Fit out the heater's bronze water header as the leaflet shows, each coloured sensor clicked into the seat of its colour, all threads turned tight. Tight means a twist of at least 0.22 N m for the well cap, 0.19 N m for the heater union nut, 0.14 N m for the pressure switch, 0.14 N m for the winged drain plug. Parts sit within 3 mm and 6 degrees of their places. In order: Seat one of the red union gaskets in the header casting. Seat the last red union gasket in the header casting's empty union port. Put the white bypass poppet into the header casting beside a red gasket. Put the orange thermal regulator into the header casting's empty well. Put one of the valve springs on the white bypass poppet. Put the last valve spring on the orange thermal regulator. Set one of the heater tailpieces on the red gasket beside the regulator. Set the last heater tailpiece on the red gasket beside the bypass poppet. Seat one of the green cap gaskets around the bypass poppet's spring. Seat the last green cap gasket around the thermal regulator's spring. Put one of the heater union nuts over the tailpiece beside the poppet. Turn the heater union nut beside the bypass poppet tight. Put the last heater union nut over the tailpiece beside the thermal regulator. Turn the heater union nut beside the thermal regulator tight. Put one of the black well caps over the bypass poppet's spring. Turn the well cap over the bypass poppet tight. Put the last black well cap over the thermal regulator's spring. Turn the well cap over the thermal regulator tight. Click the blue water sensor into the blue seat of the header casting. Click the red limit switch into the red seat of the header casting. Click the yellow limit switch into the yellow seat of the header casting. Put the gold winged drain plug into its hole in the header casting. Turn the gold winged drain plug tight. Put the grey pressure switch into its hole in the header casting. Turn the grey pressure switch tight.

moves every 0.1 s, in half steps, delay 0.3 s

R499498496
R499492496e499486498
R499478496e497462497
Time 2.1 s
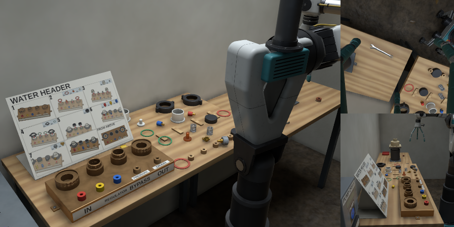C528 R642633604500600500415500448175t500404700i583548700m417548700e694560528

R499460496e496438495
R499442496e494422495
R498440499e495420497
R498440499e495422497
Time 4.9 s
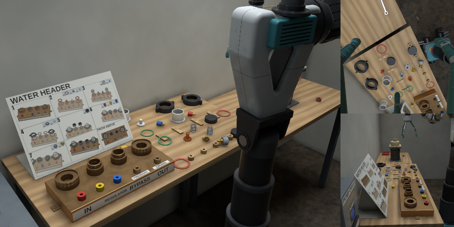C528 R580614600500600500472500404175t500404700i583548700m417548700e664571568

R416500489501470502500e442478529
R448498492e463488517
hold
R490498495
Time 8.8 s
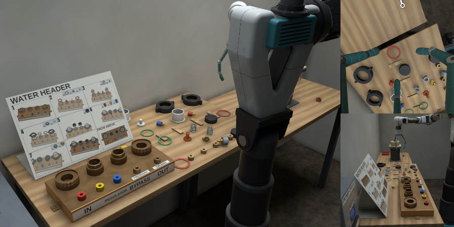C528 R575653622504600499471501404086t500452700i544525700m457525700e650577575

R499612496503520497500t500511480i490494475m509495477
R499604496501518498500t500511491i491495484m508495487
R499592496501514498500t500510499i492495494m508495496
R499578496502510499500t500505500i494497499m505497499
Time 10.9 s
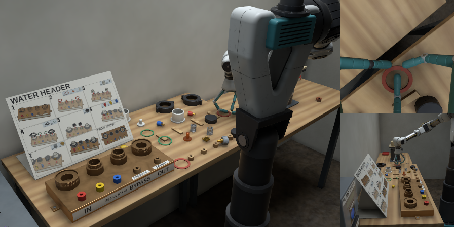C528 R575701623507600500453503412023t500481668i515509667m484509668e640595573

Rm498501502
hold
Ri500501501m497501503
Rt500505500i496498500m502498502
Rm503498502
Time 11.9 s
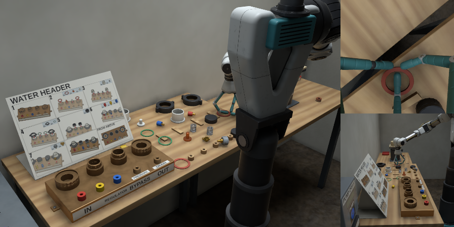C528 R575702623507600500453504412014t500485668i511506667m489507666e640596573

Rt500502499i498499499m501500500
Rt500505498i495498497m504498498
Ri495497497
Rt500504498i495498497
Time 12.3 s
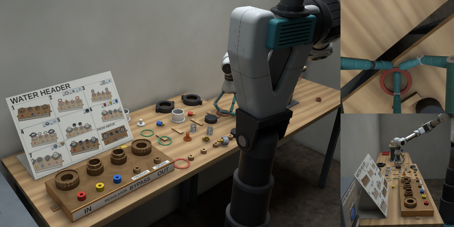C528 R575702623506600501453503412012t500484667i509505668m490505666e640596573

R500498494
R500492494
R500484494
R498466494i495500498m505499499
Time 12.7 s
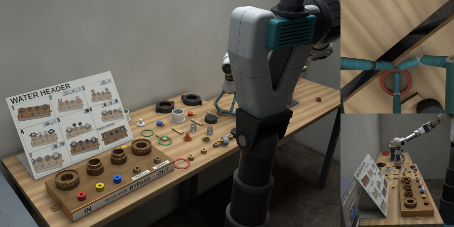C528 R575702623506600500453503412010t500486666i508503667m490505665e640596573

R499442496i495499498m504499499
R499428498
R499424498
R499438498
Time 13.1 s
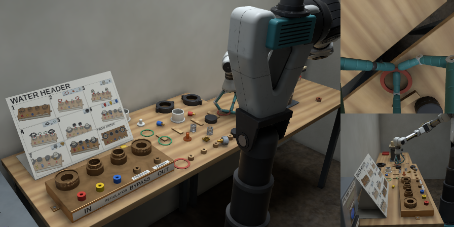C528 R575699623507600500453503412008t500489665i508503666m490504666e641595573

R499462498
hold
hold
hold
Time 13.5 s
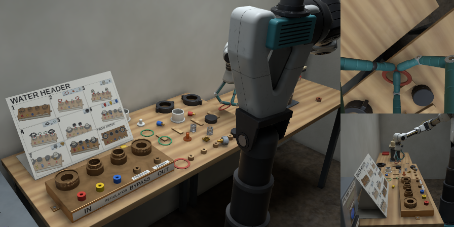C528 R575689623507600501453504412007t500489665i507502666m490505667e644591574

R499496496
R496496495
R484494482499496502500
R467492466497492505500
R443488441496484507500e493498504
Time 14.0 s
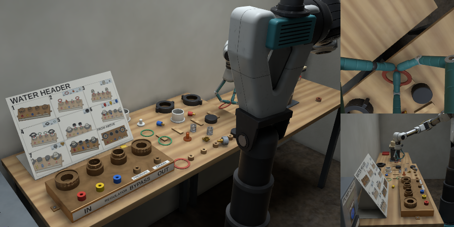C528 R575688623507600500453503412007t500489665i507502666m490505667e644590574

R423484422495478510500e487500506
R404480405495472512500e481508506
R392480392494468514500
R386478385494466516500
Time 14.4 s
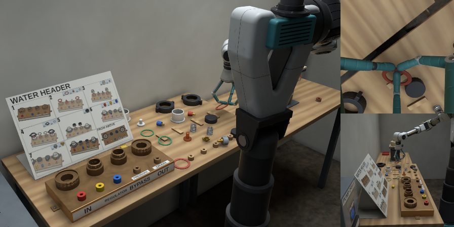C528 R567686616503600499459500409007t500489665i507502666m490505667e643590574

R382478382492464517500
R382478382494466516500
R382478382495466518500
R382478382497466518500
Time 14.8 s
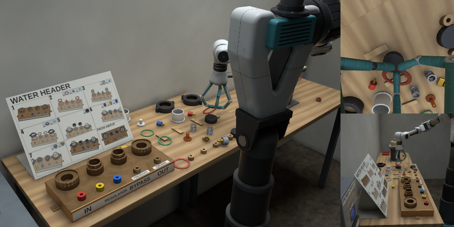C528 R549683598496600496477495403007t500489665i507502666m490505667e638593575

R383478384497466520500
R382478382497464520500
R382478382497466520500
R381478385499466519500
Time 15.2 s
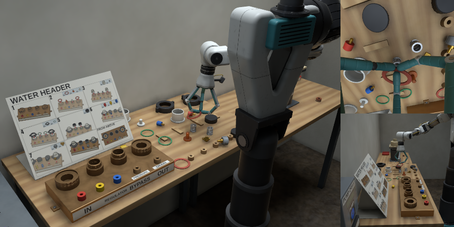C528 R529680579487599492497491400007t500489665i507502666m490505667e629598576

R381480385499466519500e418526497
R381480383502466520500e412524492
R382482382502466520500
R386486385502468520500
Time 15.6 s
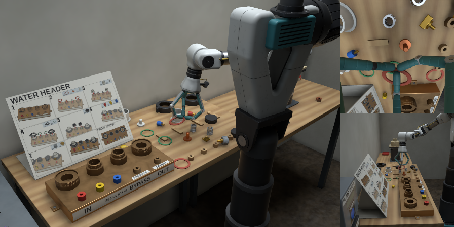C528 R509677560479597488517491402007t500489665i507502666m490505667e615604575

R394490391502470520500
R403494403503474518500
R420502417503478516500
R441514440501484512500
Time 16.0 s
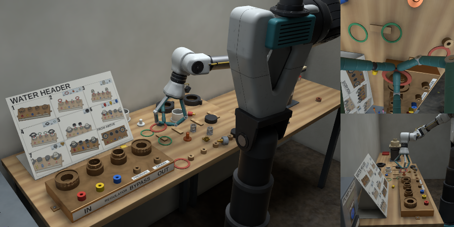C528 R490675542471594484536495407007t500489665i507502666m490505667e600608573

R461524459
R482520480501496504500
R491510490
hold
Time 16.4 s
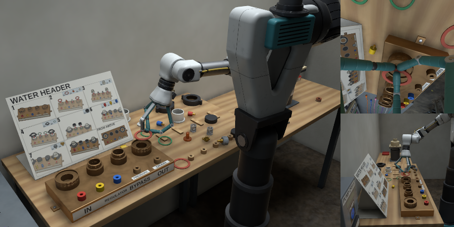C528 R479676531467592482545499411007t500489665i507502666m490505667e591611569

hold
hold
hold
hold
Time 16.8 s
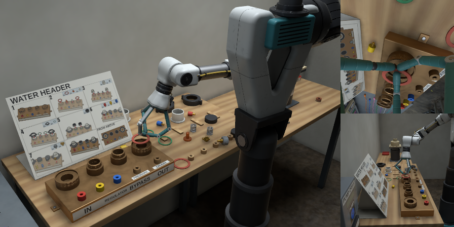C528 R477678530466592482546500411007t500489665i507502666m490505667e590612568

R503508495
R505516494
R507524494
R503522495
R501516496
R499506496502500499500
hold
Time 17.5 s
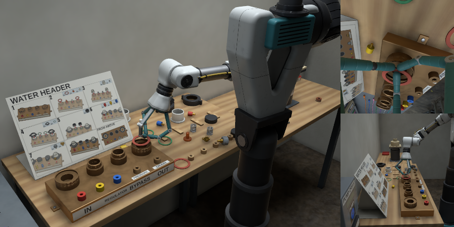C528 R478680529466592482546499411007t500489665i507502666m490505667e591613567

hold
R499498498
hold
Rt500499500i499501499m503500498
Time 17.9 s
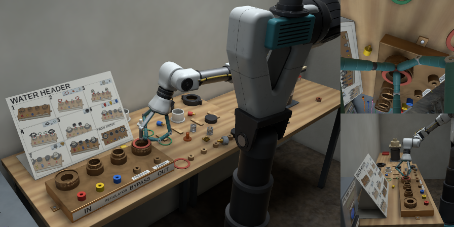C528 R478682529466592482546500411007t500489665i507502666m490505667e591614567

R499496498t500493502i506505501m496504500
Rt500486503i514510502m489508501
R499494498t500485502i516510502m486508501
R497490497501500498500
R496480495502500493500
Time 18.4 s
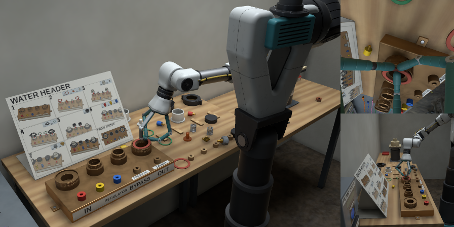C528 R478682529466592482546500411014t500484666i510505666m488507666e591614567

R490474486509500481500
R480476475519500465500
R473484464526500453500
R469490463529500448500
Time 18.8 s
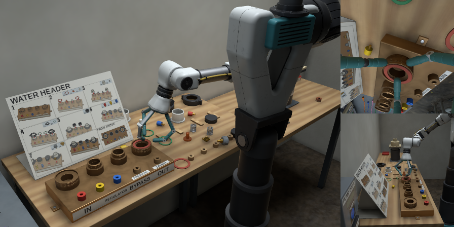C528 R478681529467593483546500411042t500472668i524514668m476514667e590613567

R476494467523500456500
R486494479515500473500
hold
hold
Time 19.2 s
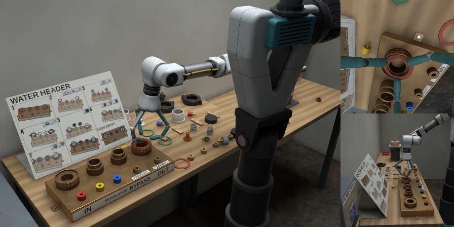C528 R476678525491600495546500411043t500472668i524514668m476514667e564606562

hold
hold
R499510498
R499524498
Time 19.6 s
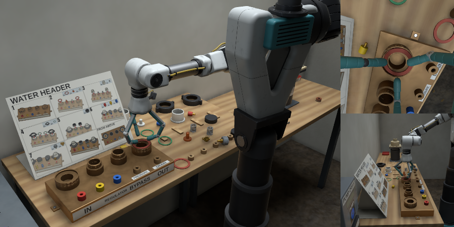C528 R475678524500600500546500411043t500472668i524514668m476514667e560605560

R499534498
R499538498
R499536498
R499530498
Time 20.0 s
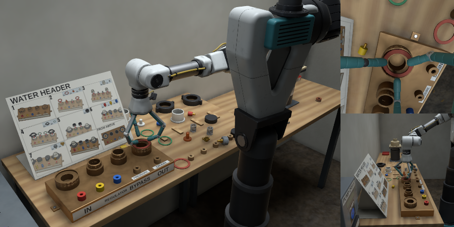C528 R475680524500600500546500411043t500472668i524514668m476514667e560606560

R499528498i501501503
Rt500500501i502501505
Rt500502500i499499503m502499501
Rt500506498i494496501m507496499
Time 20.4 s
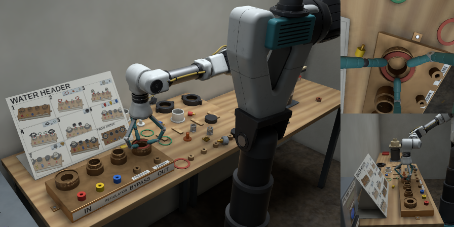C528 R475684524500600500546500411042t500472666i523514664m477514666e560607559

Rt500510496i489493498m512493496
Rt500510497
R501520498t500504499i495498502m505498500
R501520498t500496502i505503506m495503504
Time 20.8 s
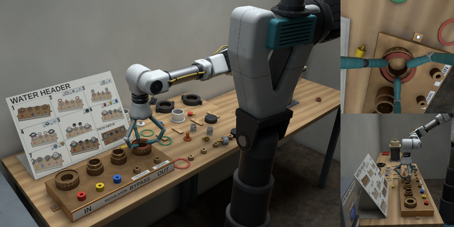C528 R475684525500600500546500411033t500476664i520512662m481511663e559607559

R501520498t500489505i511507508m488507507
Rt500487506i513508508m486508508
Rt500486507i515509509m484509509
Rt500484507i516509509m483510509
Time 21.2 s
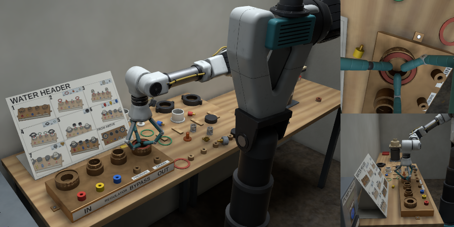C528 R475686524500600500546500411017t500483662i513507660m489507660e560608558

Rt500482508i517510511m480511510
Rt500480508i519511511m478512510
R503522497t500478509i521512512m475514511
R503522497t500476510i523513512m473515511
R503512497t500475510i526514512m470516511
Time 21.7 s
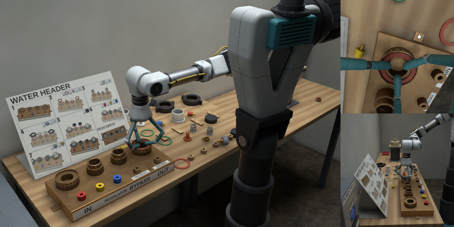C528 R475685524499600500546501411024t500480663i516510662m486509662e560608558

R503496497t500475509i528515512m468517511
R503472495t500474509i531516512m465518510
R502446493i533516510m463518509
R504424491i536515507m462517507
R502414491t500489502i523509502m473512503
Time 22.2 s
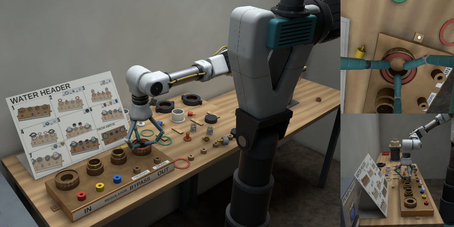C528 R475684525499600501546501411028t500475664i514512666m485511666e560607559

R501420496t500503496i488493495m512494495
R500432500t500506495i482491493m518491493
R501452498t500505496i482492494m518491494
Rt500503499i491496497
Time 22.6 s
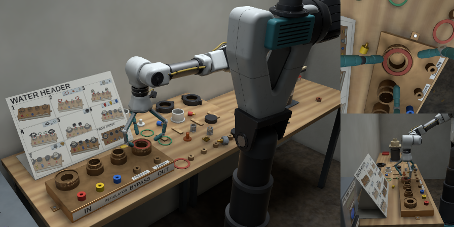C528 R475673524499600500546500411081t500463672i546524675m454525675e559603562

Rm504498499
R499496498
Ri499499500
hold
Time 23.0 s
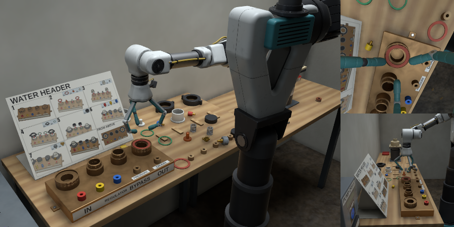C528 R475666524500600500546500411048t500470668i526516668m473515668e558600563

R499502498t500501500m501500500
R499512498t500504498i496498498m505497498
R499524496t500501500i499499500m501500500
R499534496
R499538496m499501501
